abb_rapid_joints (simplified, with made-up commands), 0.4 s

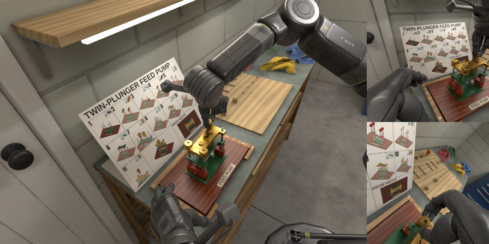R joints 130 11 -121 80 107 -106 148, 526 -139 165, 0 1 -100, -5 -100 -1, 17, tips 15 31 124, 23 64 125, 6 62 125, -10 43 57, -22 41 51. L joints 82 60 -66 105 105 -45 20, 519 140 152, -13 -60 -79, -89 43 -18, 96, tips 15 12 123, 21 -106 124, 4 -106 125, -13 -107 122, -28 -104 102. Torso joints 193. Base. Camera 426 362 610, 26 -71 -65, -96 -28 -8
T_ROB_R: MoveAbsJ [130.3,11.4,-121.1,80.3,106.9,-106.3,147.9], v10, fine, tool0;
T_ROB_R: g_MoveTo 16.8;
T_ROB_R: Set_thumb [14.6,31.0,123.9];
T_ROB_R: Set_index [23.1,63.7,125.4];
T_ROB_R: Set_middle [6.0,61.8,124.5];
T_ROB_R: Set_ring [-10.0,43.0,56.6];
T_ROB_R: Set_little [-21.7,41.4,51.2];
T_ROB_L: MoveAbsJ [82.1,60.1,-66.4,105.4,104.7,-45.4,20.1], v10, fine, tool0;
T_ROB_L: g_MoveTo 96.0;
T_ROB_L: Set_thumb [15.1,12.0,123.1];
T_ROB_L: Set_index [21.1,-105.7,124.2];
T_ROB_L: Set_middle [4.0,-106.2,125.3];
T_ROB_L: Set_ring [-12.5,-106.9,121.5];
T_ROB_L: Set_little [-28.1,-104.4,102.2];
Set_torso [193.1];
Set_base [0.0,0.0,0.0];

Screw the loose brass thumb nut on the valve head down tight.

T_ROB_R: MoveAbsJ [129.4,9.8,-121.9,75.8,110.6,-108.9,152.9], v50, fine, tool0;
T_ROB_R: g_MoveTo 1.8;
T_ROB_R: Set_thumb [17.6,39.7,121.9];
T_ROB_R: Set_index [23.1,59.4,124.1];
T_ROB_R: Set_middle [6.0,58.4,123.4];
T_ROB_R: Set_ring [-10.0,42.9,55.6];
T_ROB_R: Set_little [-21.1,40.6,51.9];
T_ROB_L: MoveAbsJ [82.2,60.1,-66.4,105.4,104.6,-45.4,20.3], v10, fine, tool0;
Set_base [0.1,0.0,0.0];
